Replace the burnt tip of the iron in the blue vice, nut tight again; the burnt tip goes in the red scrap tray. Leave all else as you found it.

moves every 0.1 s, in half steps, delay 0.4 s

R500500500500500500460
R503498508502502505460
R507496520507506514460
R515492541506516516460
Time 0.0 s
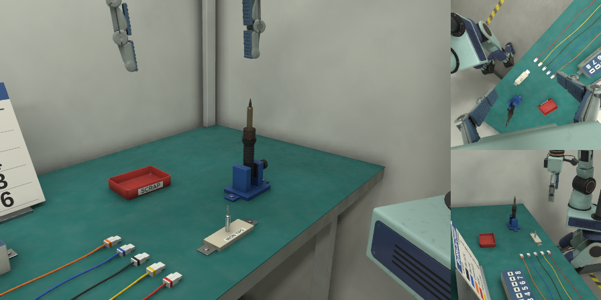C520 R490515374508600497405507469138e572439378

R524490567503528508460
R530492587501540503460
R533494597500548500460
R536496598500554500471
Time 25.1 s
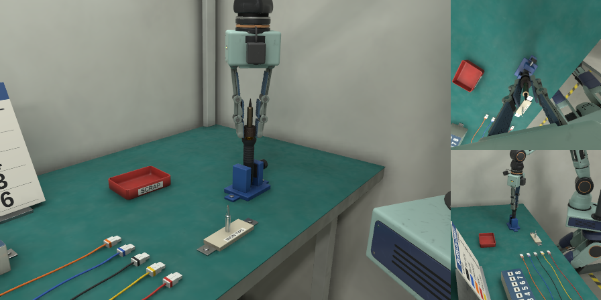C520 R511554440500600500595500530024e578443400

R500500500501460498500e514506519
R500498500501476498500
hold
hold
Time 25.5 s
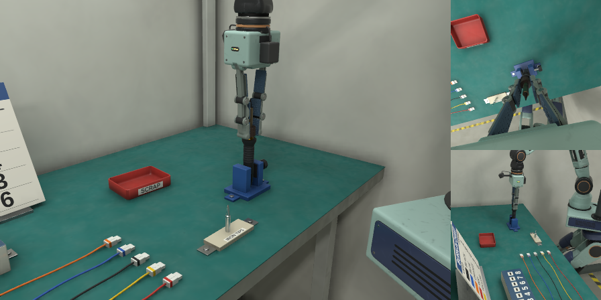C520 R512554440500600499562501578024e580443403

hold
hold
hold
hold
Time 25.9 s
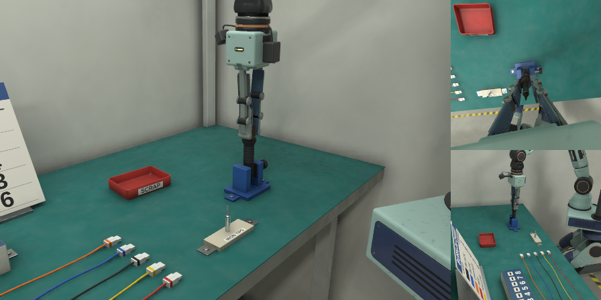C520 R512554440500600499554500584024e582444405

R500496500502500501510
R500496500502500501509
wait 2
R500502500501508498500
R502502501500534500500
R500500500500562500500
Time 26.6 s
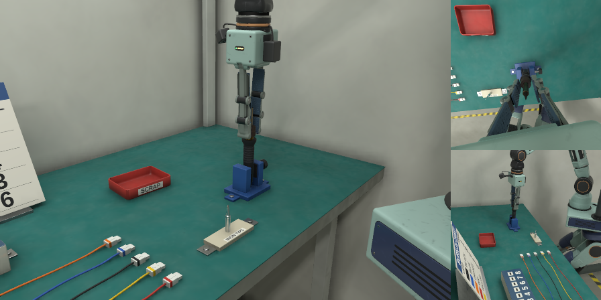C520 R512553440499600500553500584033e582444404

R501500498500586500500
R500500500500602500500
R500500500499610502500
R500500500499608502500
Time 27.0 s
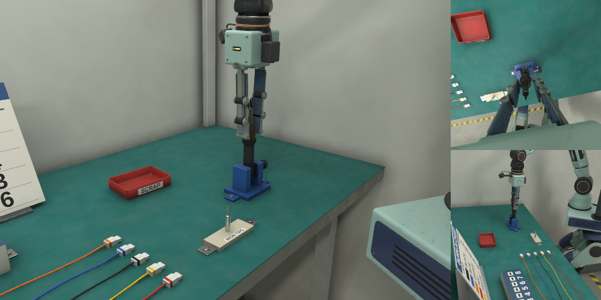C520 R512554440500600500568500574033e581443404

R500500500500608500500
R500500500500608500500
R500500500502610501500
R500500500502610501500
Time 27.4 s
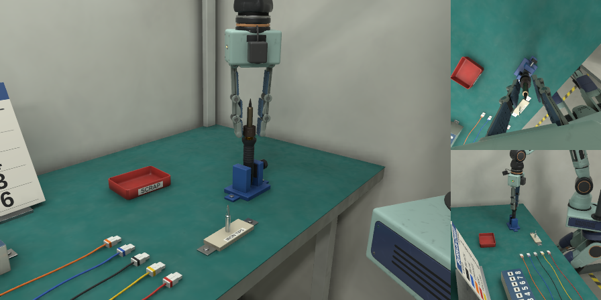C520 R512553440500600499600500495033e579443400

R498500499500610500500
R500500500500608500500
R500500500500608500500
R500500500500610500500
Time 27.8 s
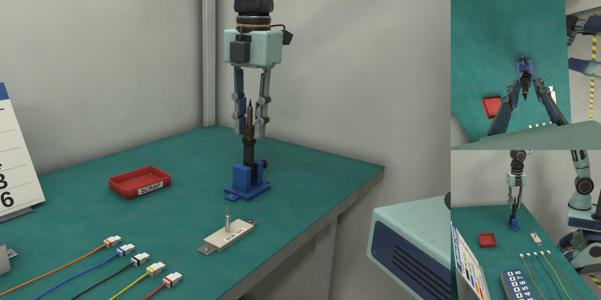C520 R512554440500600500564500423033e577442398

R500500500500610500500
R500500500502608501500
R500500500501610503500
R498500499499608502500
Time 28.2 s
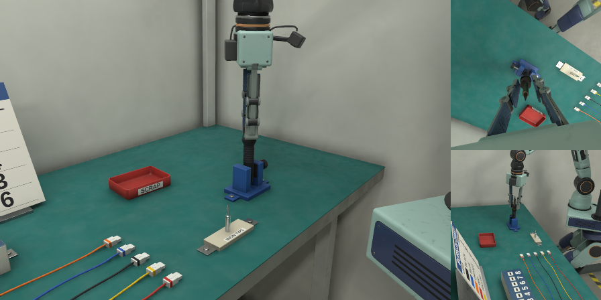C520 R512553440500600500496500400033e575442396

R500500500500610500500
R500500500500610500500
R500500500502608501500
R500500500502608501500
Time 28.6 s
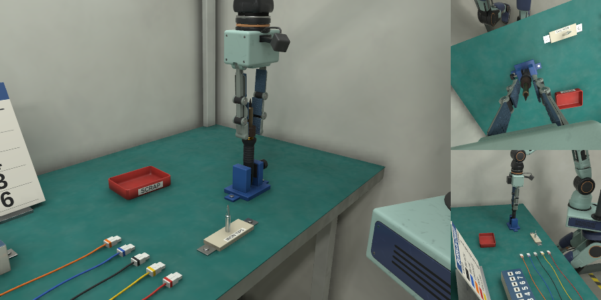C520 R512554440500600500424500435033e574442394

R501500498500608500500
R500500500499608502500
R500500500501610503500
R500500500500610500500
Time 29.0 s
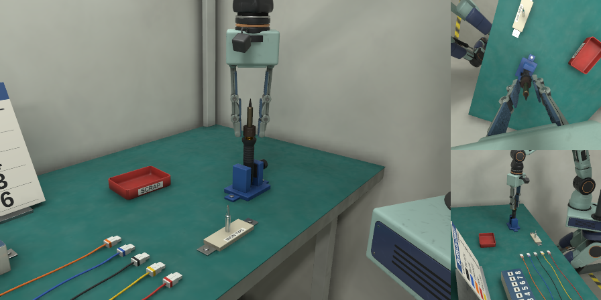C520 R511554440500600500403500523033e572442392

R500500500500612500500
R500500500500608500500
R500500500502608501500
R500500500502604501500
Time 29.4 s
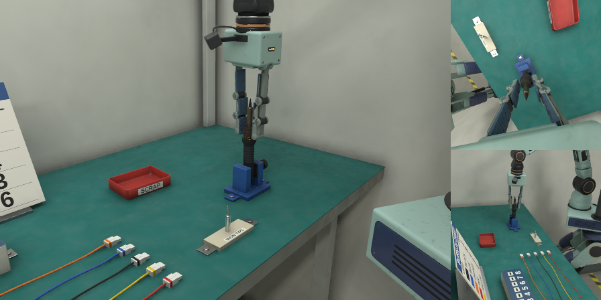C520 R511554440500600500442500582033e571442391

R500500500500582500500
R500500500500560500500
R500500500500544500500e488500488
R500500500500524500500
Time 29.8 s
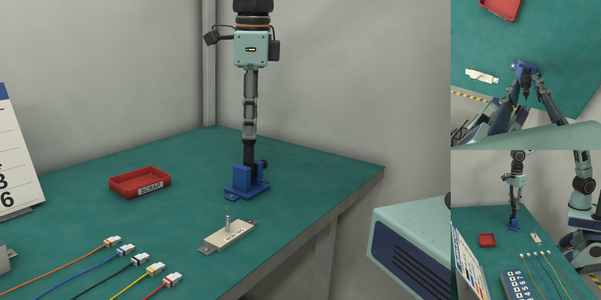C520 R511554440500600500530500595033e569442389

hold
hold
R500500500500498500467
hold
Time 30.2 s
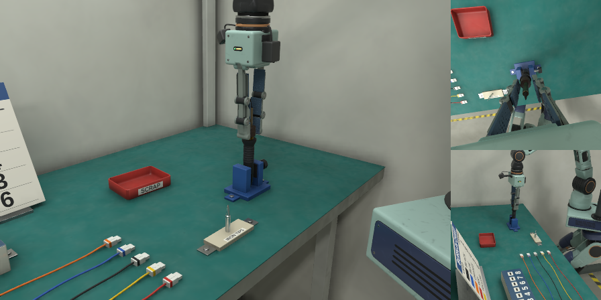C520 R511553440500600500560500580033e568442387

hold
hold
hold
hold
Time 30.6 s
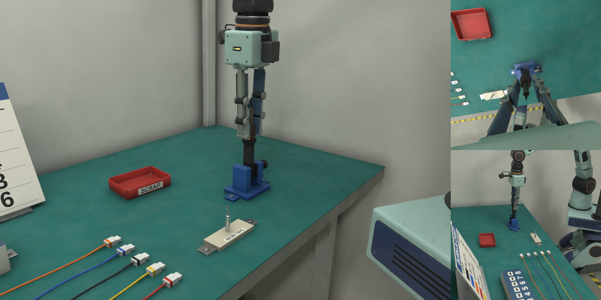C520 R511553440500600500560500580028e567442387

hold
R500500500500480500500
R500500500500450500500
R500500500500424500500
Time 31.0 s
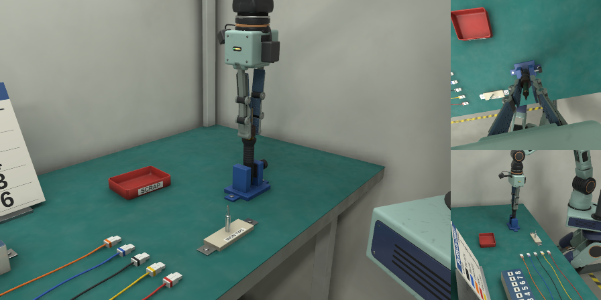C520 R511554440500600500560500580023e567442387

R500500500500406500500
R500500500498398499500
R498500499499394497500
R499500497500394500500
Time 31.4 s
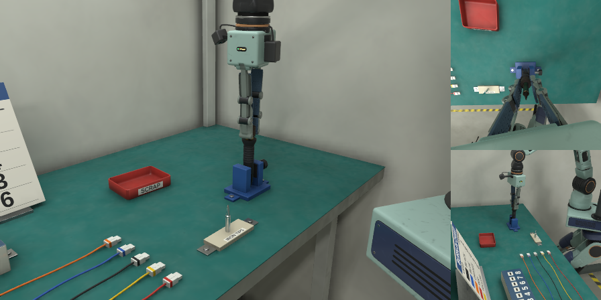C520 R511553440500600500530500595023e568442388

R501500498498396499500
R501500498498392499500
R501500498498394499500
R501498498498394499500
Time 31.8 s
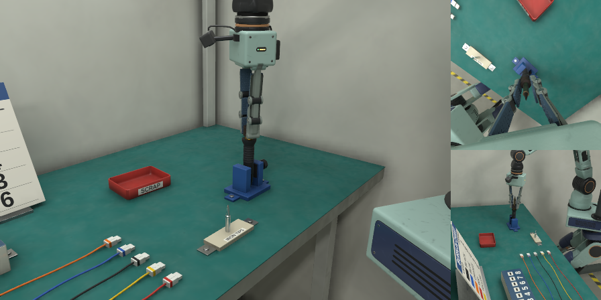C520 R511553440500600501454500589023e570442389

R501498498498394499500
R501498498499394497500
R501498498499394497500
R501498498499394497500
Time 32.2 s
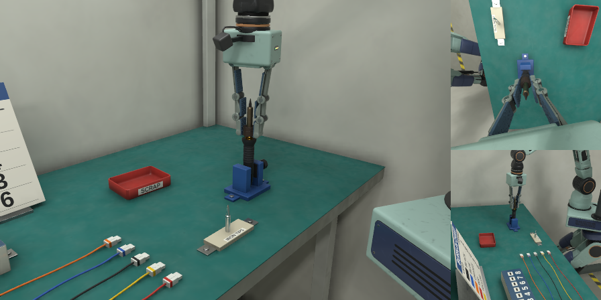C520 R511553441500600500407499536023e571441391

R501498498499394497500
R501498498501394498500
R503498499501394498500
R503498499501394498500
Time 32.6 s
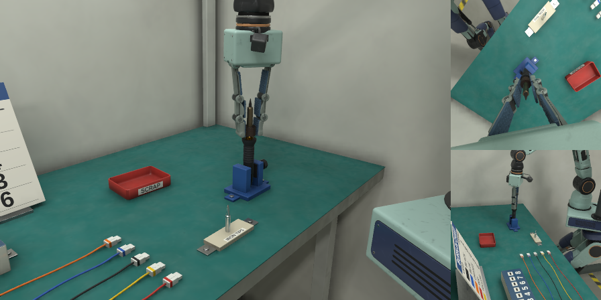C520 R511553441499600500409499459023e573441392

R503498499501392498500
R503498499501394498500
R503498499501394498500
R503498499501394498500
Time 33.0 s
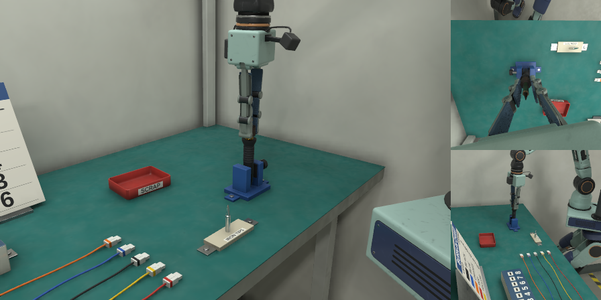C520 R511553440499600500467499406023e574442394

R503498499501394498500
R503498499501394498500
R502498501501394498500
R502496501501394498500
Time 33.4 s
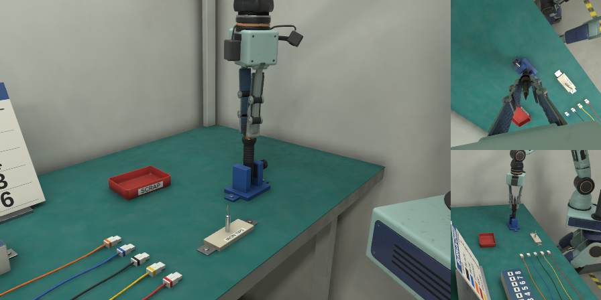C520 R511553440499600499545500411023e575442396

R502496501501394498500
R502496501501396498500
R502494501501392498500e506500502
R502494501501394498500
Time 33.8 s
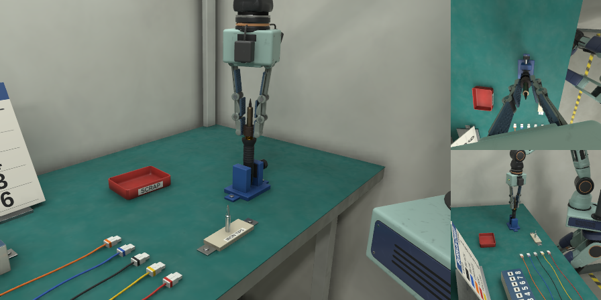C520 R511553440500600499598500481023e577442399

R502494501501394498500
R502494501501416498500e524506530
R500498500500446500500e541516557
R499500502500460500500e549526573
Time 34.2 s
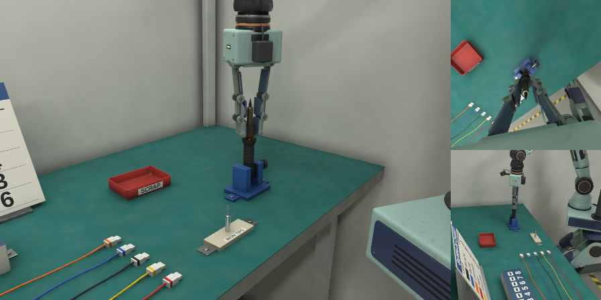C520 R512553440500600499582500557023e579443400

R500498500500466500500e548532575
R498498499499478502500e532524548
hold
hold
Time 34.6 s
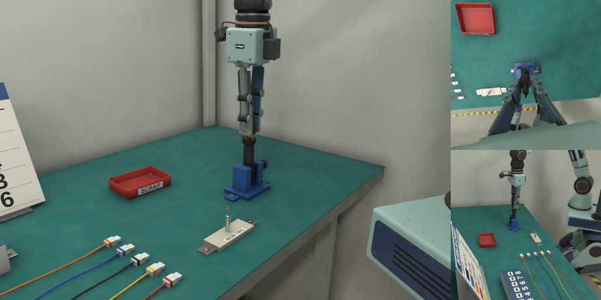C520 R512552440501600500545499589023e586446411

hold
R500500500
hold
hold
